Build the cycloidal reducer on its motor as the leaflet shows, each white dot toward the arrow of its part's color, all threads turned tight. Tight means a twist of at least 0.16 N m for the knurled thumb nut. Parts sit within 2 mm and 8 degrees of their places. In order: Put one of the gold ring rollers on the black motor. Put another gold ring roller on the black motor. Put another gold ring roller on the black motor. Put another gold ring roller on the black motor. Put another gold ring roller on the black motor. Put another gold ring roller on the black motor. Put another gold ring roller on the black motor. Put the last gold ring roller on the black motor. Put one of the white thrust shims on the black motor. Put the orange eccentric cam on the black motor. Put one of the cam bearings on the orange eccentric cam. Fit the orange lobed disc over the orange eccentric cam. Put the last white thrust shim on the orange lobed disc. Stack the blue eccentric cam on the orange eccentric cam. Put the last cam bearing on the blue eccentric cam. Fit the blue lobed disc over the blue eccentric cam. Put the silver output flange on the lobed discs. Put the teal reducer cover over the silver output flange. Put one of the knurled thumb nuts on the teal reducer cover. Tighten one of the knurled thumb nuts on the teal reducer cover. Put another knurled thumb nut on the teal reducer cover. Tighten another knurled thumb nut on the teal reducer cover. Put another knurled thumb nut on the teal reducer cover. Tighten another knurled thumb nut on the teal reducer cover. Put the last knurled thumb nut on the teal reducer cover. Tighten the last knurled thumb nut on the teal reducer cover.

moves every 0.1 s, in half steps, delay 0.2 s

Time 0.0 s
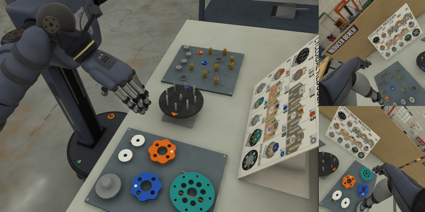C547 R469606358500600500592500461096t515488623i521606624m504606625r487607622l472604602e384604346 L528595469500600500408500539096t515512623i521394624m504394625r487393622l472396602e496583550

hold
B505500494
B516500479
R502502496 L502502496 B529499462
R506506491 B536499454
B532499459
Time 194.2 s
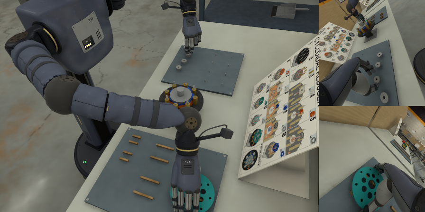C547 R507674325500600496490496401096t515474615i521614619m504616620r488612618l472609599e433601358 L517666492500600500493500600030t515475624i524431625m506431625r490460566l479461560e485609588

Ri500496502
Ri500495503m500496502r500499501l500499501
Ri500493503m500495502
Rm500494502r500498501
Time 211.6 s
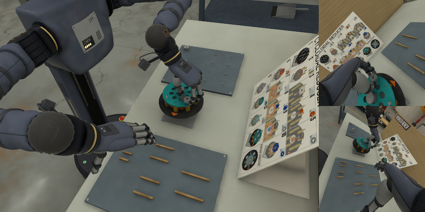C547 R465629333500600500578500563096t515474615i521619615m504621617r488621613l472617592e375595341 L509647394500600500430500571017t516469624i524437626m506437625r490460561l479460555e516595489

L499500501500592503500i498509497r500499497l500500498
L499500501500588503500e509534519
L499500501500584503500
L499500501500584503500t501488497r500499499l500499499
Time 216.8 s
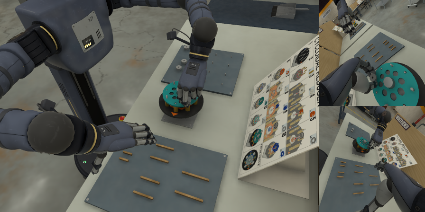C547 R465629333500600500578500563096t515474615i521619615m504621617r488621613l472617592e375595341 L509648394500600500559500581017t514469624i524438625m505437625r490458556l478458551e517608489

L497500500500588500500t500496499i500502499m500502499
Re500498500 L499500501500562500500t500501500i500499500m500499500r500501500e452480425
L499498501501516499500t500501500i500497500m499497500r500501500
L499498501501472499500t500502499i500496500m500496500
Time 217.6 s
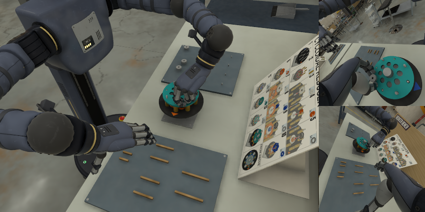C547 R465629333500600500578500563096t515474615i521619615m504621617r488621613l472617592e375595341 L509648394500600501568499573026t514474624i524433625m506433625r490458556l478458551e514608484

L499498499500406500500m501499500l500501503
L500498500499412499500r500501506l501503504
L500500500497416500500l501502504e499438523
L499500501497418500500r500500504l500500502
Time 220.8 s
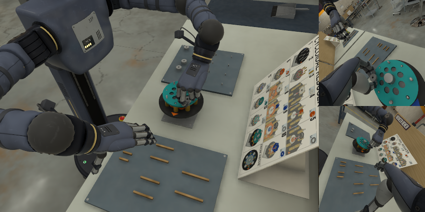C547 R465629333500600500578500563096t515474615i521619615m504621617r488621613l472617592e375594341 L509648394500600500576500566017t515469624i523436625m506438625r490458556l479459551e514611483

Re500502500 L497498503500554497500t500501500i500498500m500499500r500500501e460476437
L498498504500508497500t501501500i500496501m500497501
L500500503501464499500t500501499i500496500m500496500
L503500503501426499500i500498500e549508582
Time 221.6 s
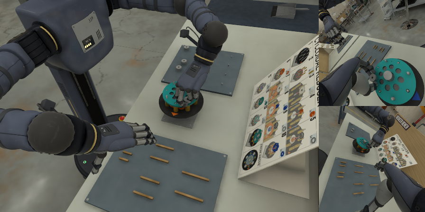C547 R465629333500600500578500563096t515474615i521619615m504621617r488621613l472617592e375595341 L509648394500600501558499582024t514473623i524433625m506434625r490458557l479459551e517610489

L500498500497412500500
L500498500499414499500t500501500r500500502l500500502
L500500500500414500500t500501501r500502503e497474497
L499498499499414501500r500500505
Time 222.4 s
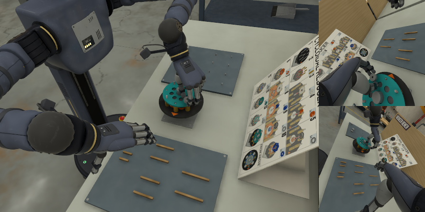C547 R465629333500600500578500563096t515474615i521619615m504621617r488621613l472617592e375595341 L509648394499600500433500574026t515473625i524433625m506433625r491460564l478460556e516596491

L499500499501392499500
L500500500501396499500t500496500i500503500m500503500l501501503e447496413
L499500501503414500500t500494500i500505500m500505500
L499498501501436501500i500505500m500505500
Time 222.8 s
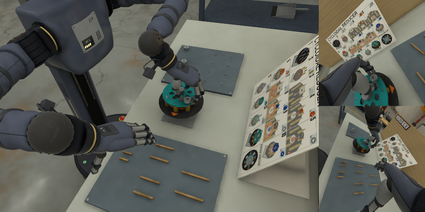C547 R465629333500600500578500563096t515474615i521619615m504621617r488621613l472617592e375595341 L509648394500600499400500505025t515473625i524434625m506433625r491460566l478460558e507594473

L499500501500464500500t501500500i500505500m500505500
Lt501496499i500502499m500501499
Lt502490497i499504498m500503498r499500499l500500498
L499500501501500501500t502485496i499505498m500504498r499500497
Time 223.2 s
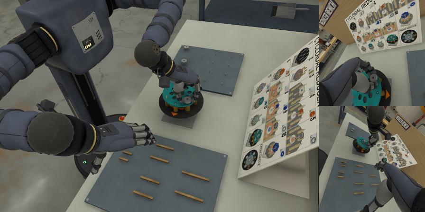C547 R465629333500600500578500563096t515474615i521619615m504621617r488621613l472617592e375595341 L509647394501600499403500475019t514471625i524437626m506438626r491460566l479461560e502595467

Lt502486496i498506498m500505498r500500497l501500497
Li498507498r500500497
Lr500500497l501499497
Li499507498r500500497
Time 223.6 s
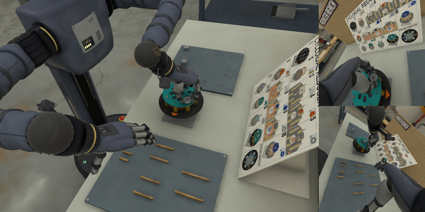C547 R465629333500600500578500563096t515474615i521619615m504621617r488621613l472617592e375595341 L509648394500600500403500475017t514469624i524437625m506438625r490460563l479461556e502595466

L500500503500506500500r500500497l500500498
L500500503500518500500r500499497l500500498
L501500501500542500500
L501500501500576500500e539486559
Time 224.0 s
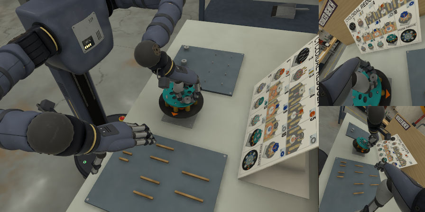C547 R465629333500600500578500563096t515474615i521619615m504621617r488621613l472617592e375595341 L509648394500600500402500481017t515469624i524437625m506438625r490460559l479460554e503595468

L501500501500600500500r500499498l500499499
L501500501500608500500
L500500500499610501500e543510585
L500500500499610501500t500488496r499499499l500499499
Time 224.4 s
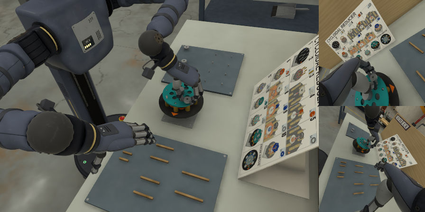C547 R465629333500600500578500563096t515474615i521619615m504621617r488621613l472617592e375595341 L509648394500600501416500554017t516468624i524437625m506438625r490458557l478459552e512594482

L499500501499604501500
L499500501499594501500e517516546
L499500499499588501500
L499498499500584500500
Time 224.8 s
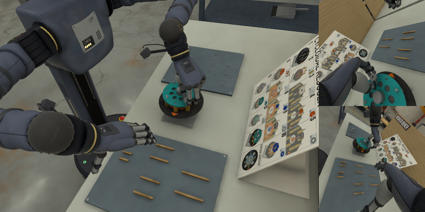C547 R465629333500600500578500563096t515474615i521619615m504621617r488621613l472617592e375595341 L509648394500600500467500594016t515468624i524436625m506437625r490458556l478458551e518598496

L497498500500584503500
L497498500500586503500
Re500498500 L497498500500592500500e487558455
L497500500499598499500
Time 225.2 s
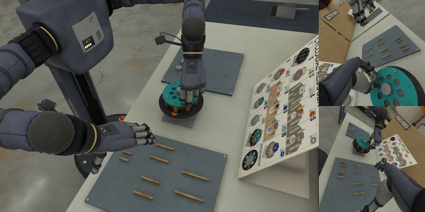C547 R465629333500600500578500563096t515474615i521619615m504621617r488621613l472617592e375595341 L509648394500600501528500596017t515468624i524437625m506437625r490458556l478458551e519606495

L499500501500604500500
L499498501500604500500t500491498i499505499m500504499
L496498501500586500500t500497500i500502500m500501500
L496498501501558499500t500501500i500499500m500499500e457474434
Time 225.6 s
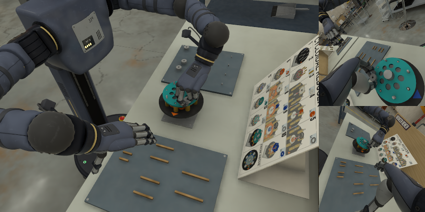C547 R465629333500600500578500563096t515474615i521619615m504621617r488621613l472617592e375595341 L509648394500600500586500552017t514469624i524437625m506438625r490458556l478458551e511612478

L497498503501512499500t501501500i500497500m500497500
L500500503501468499500t501501499i500495500m500496500
L503502503500428497500i500497500e552510582
L504500502500404497500
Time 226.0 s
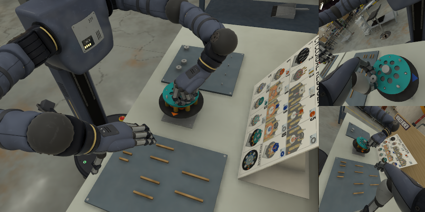C547 R465629333500600500578500563096t515474615i521619615m504621617r488621613l472617592e375595341 L508648394500600500589500546024t514473624i524434625m506435625r490458556l478458551e509610474

L500498503500398500500
L499496501499400501500r500501502l500501502
L500498500497406500500t500501500m500499500r500501504l501502503e519460558
L500498500499412499500l501502505
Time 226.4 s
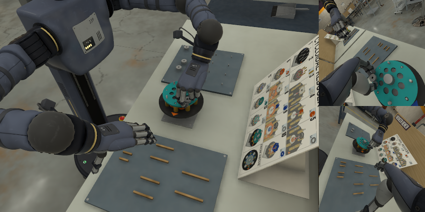C547 R465629333500600500578500563096t515474615i521619615m504621617r488621613l472617592e376595341 L509648394500600501543499590024t515472624i524433625m506434625r490458556l478459552e518609492

L499500501500416500500r500501506l500500503
L499502501500416500500l500500502e499478501
L500500500500414500500r500501505l500500502
L500500497500406500500r500500502
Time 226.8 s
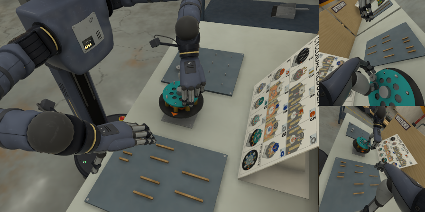C547 R465629333500600500578500563096t515474615i521619615m504621617r488621613l472617592e375595341 L509648394500600501481499598025t515473624i524433625m506433625r490460563l478460556e519600497

L501498499500398500500r500500502l501500502
L499498499499394499500
L500500500501392499500
L500500500501392499500l500500501e453488411
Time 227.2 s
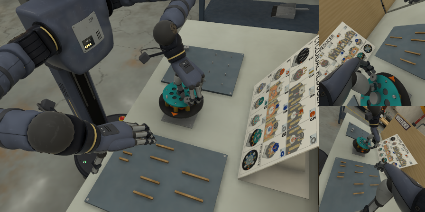C547 R465629333500600500578500563096t515474615i521619615m504621617r488621613l472617592e375595341 L509648394500600500421500561026t515473624i524433625m506433625r490460566l479460558e515596487

L500500500501394499500t500499500i500502500m501502500
L497500500501412499500t500492500i500505500m501505500
L496500501501434501500t500494501
L500500503501472501500t501503500i500505500m500505500
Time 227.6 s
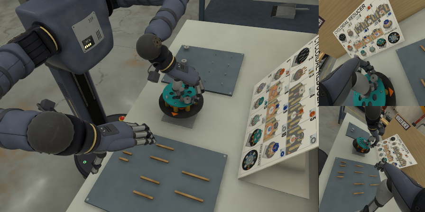C547 R465629333500600500578500563096t515474615i521619615m504621617r488621613l472617592e375595341 L509648394501600499400501492022t514472624i524435625m507435625r490460566l478460559e505596470

L500500503501512501500t501499499i499501499m499502499
L500500503501554501500t502493498i499503499m499504498r500500498l501500499e526486538
L499500501500588500500t501487497i499505498m499505498r500500497l501500497
L499500501500604500500t500487497i499506498m500505498
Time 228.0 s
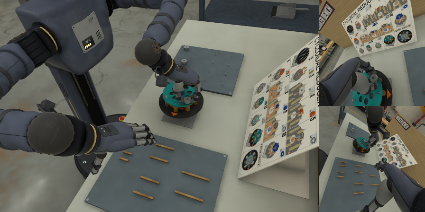C547 R465629333500600500578500563096t515474615i521619615m504621617r488621613l472617592e375595341 L509648394500600500400500505019t516471624i524437625m506437625r490460565l479460559e506595471

L500500503500608500500i499507498m500505498r500500497l501500498e547504589
L501500501500610500500m500506498r500500497l501500498
L499500501500610500500l500500498
L499500501499602501500t499489497r500500497l500500498e523520559
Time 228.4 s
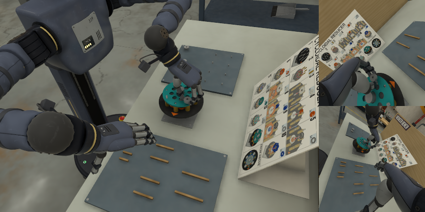C547 R465629333500600500578500563096t515474615i521619615m504621617r488621613l472617592e375595341 L509648394501600501434500575017t516469624i524437625m506437625r490460562l479460555e515596488

L499500501499594501500
L500500500500588503500r500499497l500499498
L500500500500586503500
Re500502500 L500500500499586501500e499536490
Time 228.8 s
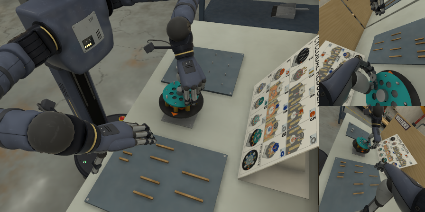C547 R465629333500600500578500563096t515474615i521619615m504621617r488621613l472617592e375594341 L509648394501600501489499599017t515469624i524438625m506437625r490460559l479460553e519601497

Re500502500 L499500501499586501500r500499498l500499498e493526471
L499500501500588500500
L500500500500594500500
L500500500500602500500r500498499
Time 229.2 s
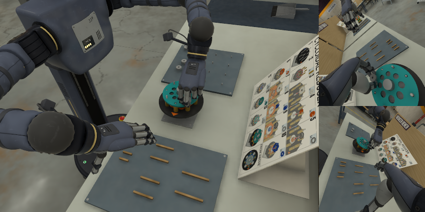C547 R465629333500600500578500563096t515474615i521619615m504621617r488621613l472617592e375595341 L509648394500600500558499582017t514469624i524438625m506437625r490459556l478458551e517608491

L499500501500598500500t500493498i499504499m500504498r500499500
Re500500500 L499500501500578500500t500499500i500501500m500501500r500501500e448482412
L499498501500544500500t500501500i500499500m500499500
L499498501501498499500t500501500i500497500m500497500
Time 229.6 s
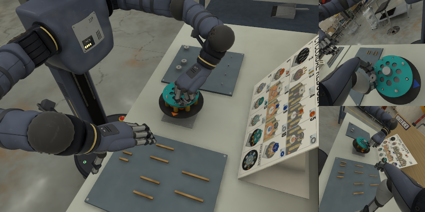C547 R465629333500600500578500563096t515474615i521619615m504621617r488621613l472617592e375595341 L509648394499600500593501536018t514471624i523438625m506437625r490458556l478458551e508609473

L501500501500456497500t500501499i500496500m500496500e535502552
L503500503500420497500
L503500503500402500500e549488603
L499500501500398500500i500499500r500501502l500500503
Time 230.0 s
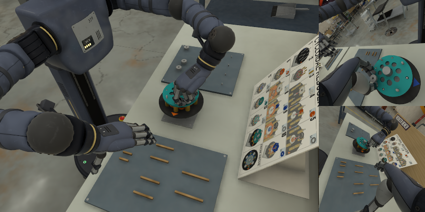C547 R465629333500600500578500563096t515474615i521619615m504621617r488621613l472617592e375594341 L509648394500600501581499558024t514473624i524435625m506433625r490459556l478458551e513608481

L500498500499402499500t501501501i500499500r500500505l500501503
L499498499497410500500r500501505l501502506
L500498500497416500500l500501503
L499500501497418500500r500499504
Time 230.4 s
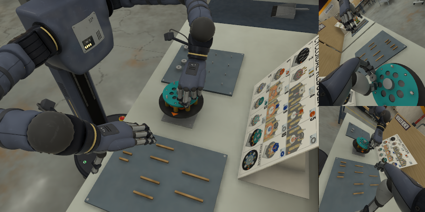C547 R465629333500600500578500563096t515474615i521619615m504621617r488621613l472617592e375595341 L509648394500600501524499597026t515474624i524433625m506433625r490460560l478460554e518601496

L499500501500418500500r500499504l500500502e493460498
L499500501500416500500e494498478
L499500499500408500500e492516464
L500500497500400500500r500500501l500500501
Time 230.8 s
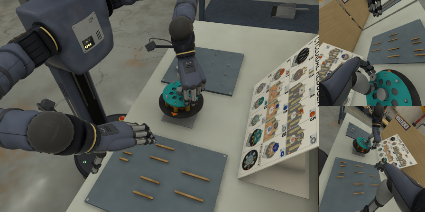C547 R465629333500600500578500563096t515474615i521619615m504621617r488621613l472617592e375595341 L509648394500600501464500593026t515474625i524433625m506433625r490459565l478460558e518594496

L501500499500394500500
L500498500501392499500l501500501e460484415
L500500500501392499500l501501501
L497500500501394499500t500495500i500503500m500503500
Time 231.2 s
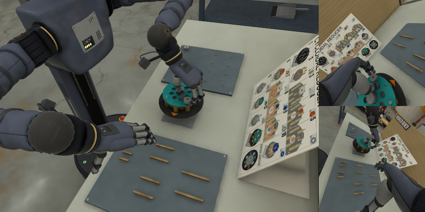C547 R465629333500600500578500563096t515474615i521619615m504621617r488621613l472617592e375595341 L509648394500600500410500543026t515474625i524433625m506433625r490459566l478460559e512594482

L497502500503412500500t500494500i500504500m500505500e452504428
L499500501503436500500t500494500i500504500m500505500
L500498503501464501500t500499500i500504500m500505500
Lt501499499i500502500m500502500
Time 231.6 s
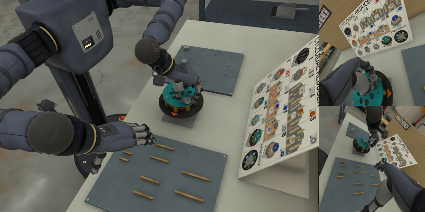C547 R465629333500600500578500563096t515474615i521619615m504621617r488621613l472617592e375595341 L509648394500600500402500480020t514471625i524436625m506437625r490459566l479461559e503594467

Lt501492498m500502499
Lt502486497i499503499m500503498r500500497l500499498
L497500500501502499500t502483495i499505498m500505497l501500497
L500500500500512500500t502485496i499506498l501500497
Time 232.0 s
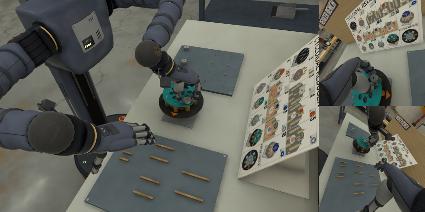C547 R465629333500600500578500563096t515474615i521619615m504621617r488621613l472617592e375595341 L509648394500600500403500475018t514470625i524437626m506438625r491459565l479461559e502595466

L501500501500528500500i499508498m500507498r499500497l501500498
L501500501500560500500l500500498
L503500500500590500500r500500497l500500498e545488572
L500500500499606501500
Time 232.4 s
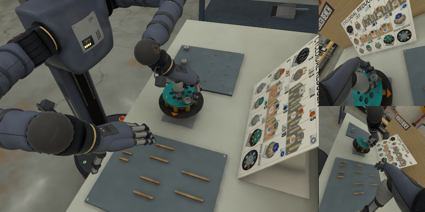C547 R465629333500600500578500563096t515474615i521619615m504621617r488621613l472617592e375595341 L509648394500600501400500498016t515469625i524437626m506439625r490460561l479461555e506594471

L500500500499608501500t501485496r500499497l500499498
L499500499499608501500e540516585
L497500500500608500500
L497500500500600500500r500499498l500499498e521518554
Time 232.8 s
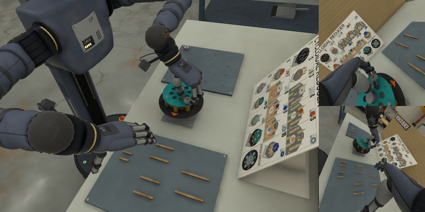C547 R465629333500600500578500563096t515474615i521619615m504621617r488621613l472617592e375595341 L509648394500600500428500570016t515469625i524437626m506439625r490459558l479460553e515595489

L497500500499590501500
L497500500499584501500
L497500500500584500500t502486496r499499499l500499499
L497500500501584501500
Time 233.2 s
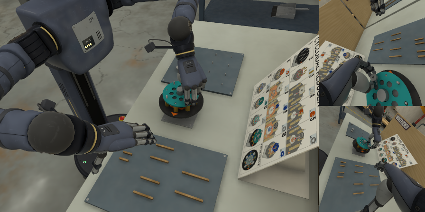C547 R465629333500600500578500563096t515474615i521619615m504621617r488621613l472617592e375595341 L509648394500600500489500599016t514469625i524437626m506438626r490458557l478459551e519600498

L496500501501590501500
L496500501500596500500e482548444
L496500501500602500500
L497500503500606500500
